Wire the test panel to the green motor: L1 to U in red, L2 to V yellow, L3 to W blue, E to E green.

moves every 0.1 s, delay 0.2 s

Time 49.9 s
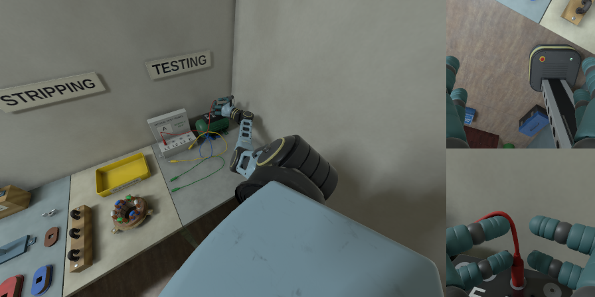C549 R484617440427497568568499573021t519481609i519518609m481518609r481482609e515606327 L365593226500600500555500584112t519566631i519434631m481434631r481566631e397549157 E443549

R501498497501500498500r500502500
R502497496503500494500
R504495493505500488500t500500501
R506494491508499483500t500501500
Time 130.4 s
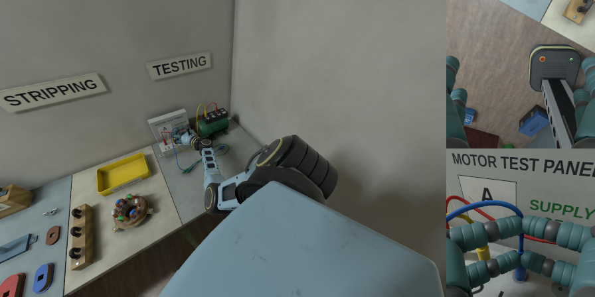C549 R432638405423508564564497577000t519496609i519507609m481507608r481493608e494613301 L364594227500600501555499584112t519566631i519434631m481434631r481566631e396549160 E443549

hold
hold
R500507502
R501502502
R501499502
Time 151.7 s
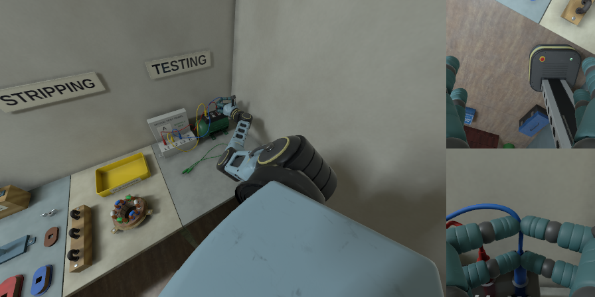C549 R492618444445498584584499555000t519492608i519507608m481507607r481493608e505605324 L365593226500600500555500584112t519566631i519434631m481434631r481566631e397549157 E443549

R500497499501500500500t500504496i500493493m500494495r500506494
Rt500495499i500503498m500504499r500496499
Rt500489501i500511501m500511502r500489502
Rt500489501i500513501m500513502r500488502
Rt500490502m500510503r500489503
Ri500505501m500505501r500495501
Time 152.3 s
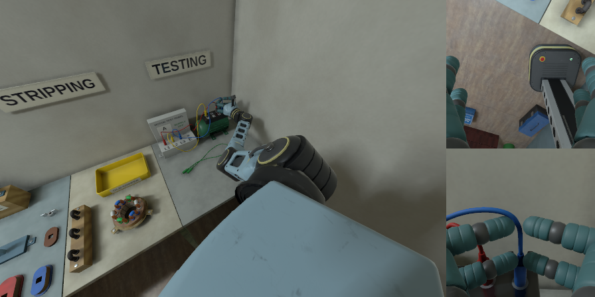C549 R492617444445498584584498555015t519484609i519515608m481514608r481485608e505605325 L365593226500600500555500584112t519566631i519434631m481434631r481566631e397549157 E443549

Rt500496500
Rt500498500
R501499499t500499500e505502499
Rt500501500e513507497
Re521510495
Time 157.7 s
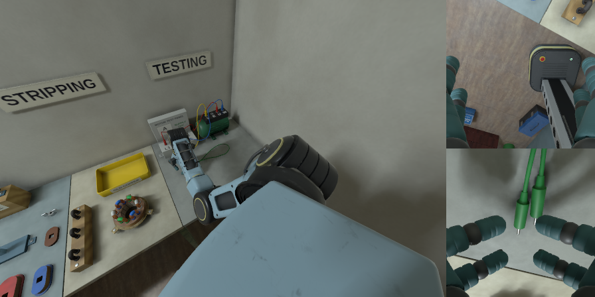C549 R441662350490599486582500442023t519481609i519520609m481519609r481480609e488611293 L365594226500600500555500584112t519566631i519434631m481434631r481566631e397549157 E443549

R493513492
R497510497
R497506502
R496502507
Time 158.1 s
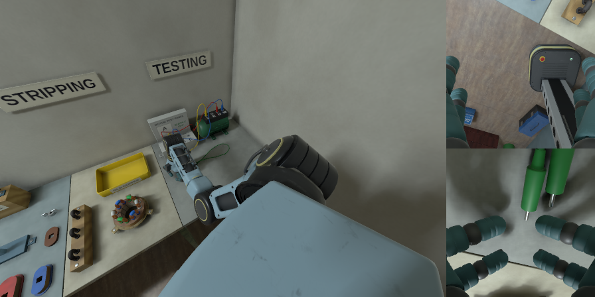C549 R438666347489598484582500442023t519481609i519520609m481519609r481480609e489611293 L365594226500600500555500584112t519566631i519434631m481434631r481566631e397549157 E443549

R494500511
R493500514i500499500
R494500515
R495500515
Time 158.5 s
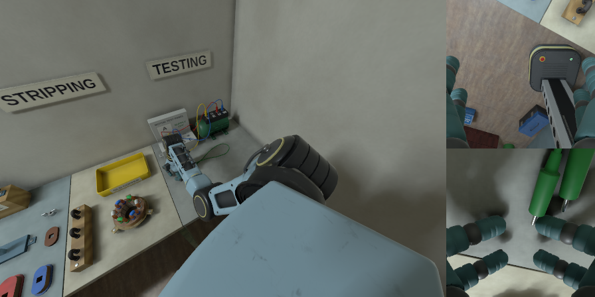C549 R436667350489598484582500442022t519481609i519519609m481519609r481480609e487610297 L365594226500600500555500584112t519566631i519434631m481434631r481566631e397549157 E443549

R497500514
R498500514
hold
hold
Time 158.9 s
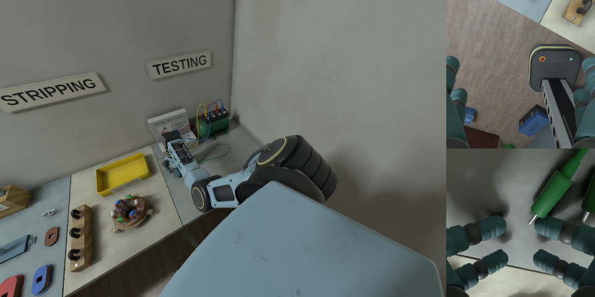C549 R434667355489598484582500442021t519481609i519519609m481519609r481480609e486607302 L365594226500600500555500584112t519566631i519434631m481434631r481566631e397549157 E443549

R501500502
Ri500501500
hold
hold
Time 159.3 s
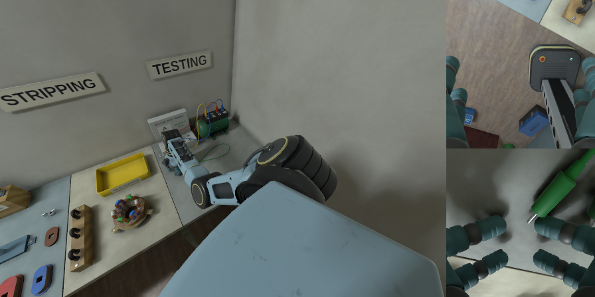C549 R434667356489598484582500442022t519481609i519519609m481519609r481480609e486607303 L365594226500600500555500584112t519566631i519434631m481434631r481566631e397549157 E443549

hold
hold
hold
R502500501t500499501
Ri500500501
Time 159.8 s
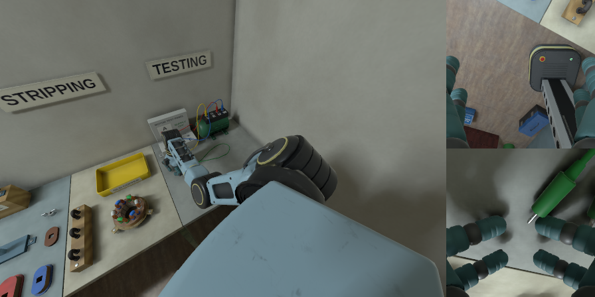C549 R434667356488598484582500442022t519481609i519519609m481519609r481480609e486607303 L365594226500600500555500584112t519566631i519434631m481434631r481566631e397549157 E443549

hold
hold
R501501500
hold
hold
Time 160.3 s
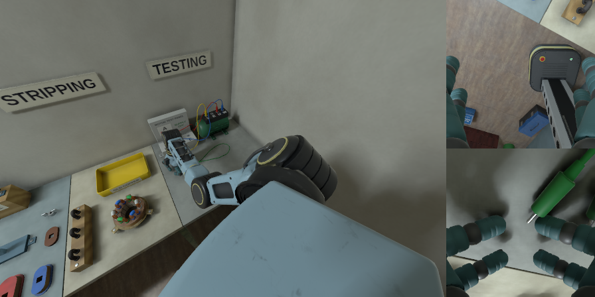C549 R434667356488598484582500442022t519481609i519519609m481519609r481480609e486607303 L365594226500600500555500584112t519566631i519434631m481434631r481566631e397549157 E443549

hold
hold
R505501497500501500500
R509502496501503499500
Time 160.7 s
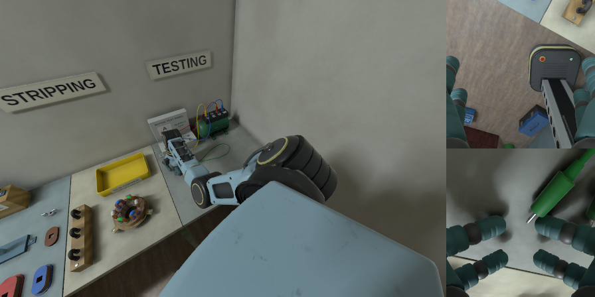C549 R434667356489598484582500442022t519481609i519519609m481519609r481480609e486607303 L365594226500600500555500584112t519566631i519434631m481434631r481566631e397549157 E443549

R514502500503506498500i500501500
R519502507504508496500i500501500
R521501513505509496500
R522501516505509495500
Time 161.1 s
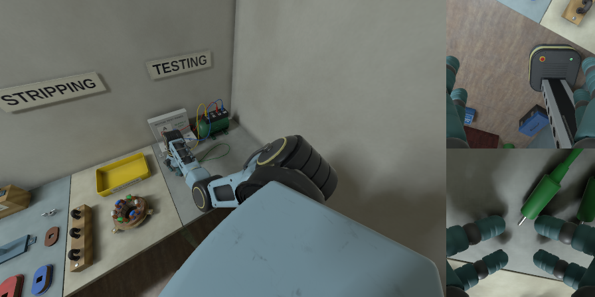C549 R438667356490599488579500438022t519480609i519519609m481519609r481480609e488609301 L365594226500600500555500584112t519566631i519434631m481434631r481566631e397549157 E443549

R521501518505509495500
R520501519506509494500t500500499
R518502519505508495500
R515502520505507495500
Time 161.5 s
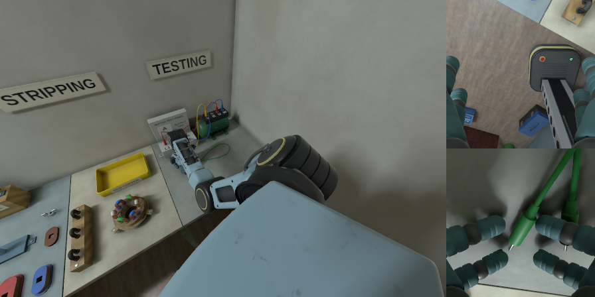C549 R444667362494600494572500431023t519481609i519519609m481519609r481480609e489610301 L365593226500600500555500584112t519566631i519434631m481434631r481566631e397549157 E443549

R511502520504504496500
R508501519503502497500
R508501515502501498500
R508501510t500500501i500500501
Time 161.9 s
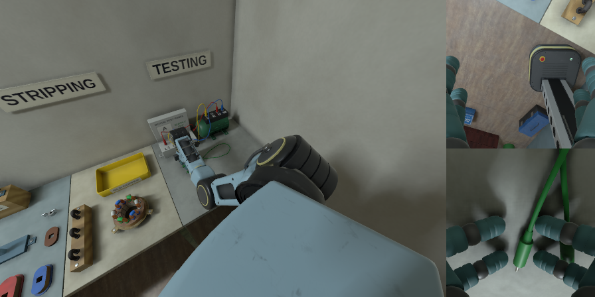C549 R448668369499600499568500426023t519481608i519519609m481519609r481481609e490609304 L365593226500600500555500584112t519566631i519434631m481434631r481566631e397549157 E443549

R507502505
R505504502r500500501
hold
hold
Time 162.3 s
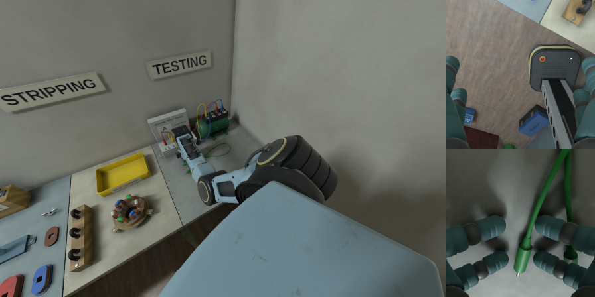C549 R449668371500600500567500426022t519481609i519519609m481519609r481481609e490609306 L365594226500600500555500584112t519566631i519434631m481434631r481566631e397549157 E443549

Rm500500501
hold
hold
R507502503500501500500
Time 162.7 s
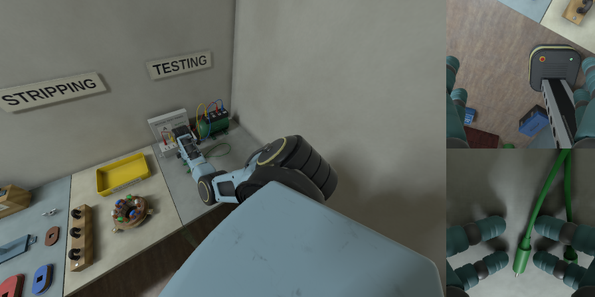C549 R449668371500600500567500426022t519481609i519519609m481519609r481481609e490609306 L365594226500600500555500584112t519566631i519434631m481434631r481566631e397549158 E443549

R511501505500502500500t500500501i500501501
R514500507500503500500r500500501e501500501
R514501507499503500500e499499501
R511502505e496498500
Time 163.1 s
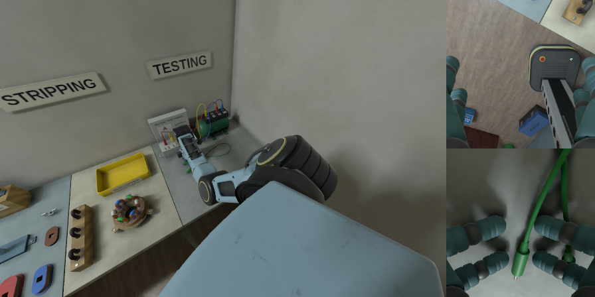C549 R452668372500600500566500425021t519481609i519519609m481519609r481481609e491609306 L365594226500600500555500584112t519566631i519434631m481434631r481566631e397549157 E443549

R507504503i500501501e495497500
hold
Rm500501501r500499501
hold
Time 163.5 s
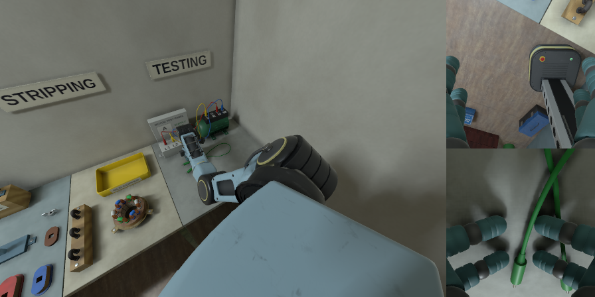C549 R454668373500600500565500424021t519481609i519519609m481519609r481482609e490608306 L365593226500600500555500584112t519566631i519434631m481434631r481566631e397549158 E443549

hold
R501504499t500505500i500496500m500495500r500505500
R500504498i500495500
R499504497t500505500
Rt500505500i500495500m500495500r500505500
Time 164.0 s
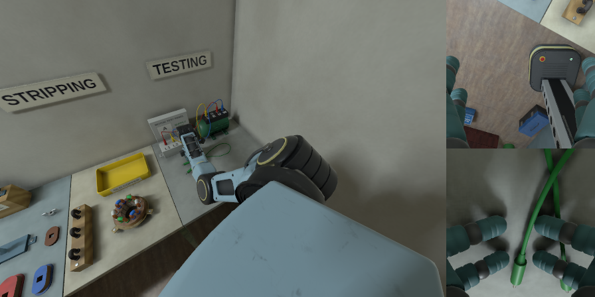C549 R454668373500600500565500424018t519484609i519517609m481517609r481483609e489608306 L365594226500600500555500584112t519566631i519434631m481434631r481566631e397549158 E443549

Rt500504501i500496501m500496501r500504501
Rt500504501i500496501m500496501r500504501
Rt500504501i500496501m500496501r500504501
Rt500504501i500496501m500500501r500499501
